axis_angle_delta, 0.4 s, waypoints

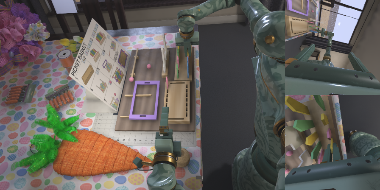R 432 -419 84, 0 -1 -100, -100 1 0, 5. L 484 159 304, 0 -100 0, 1 0 100, 110. Base. Camera 390 654 1011, 20 -64 -74, -98 -11 -16

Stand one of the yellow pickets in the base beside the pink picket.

right position: 0.1 0.0 2.3; rotation: 0.27 -0.92 0.28 0.1; gripper: 0.0
left position: 0.0 0.0 0.0
base: 0.0 0.0 0.0
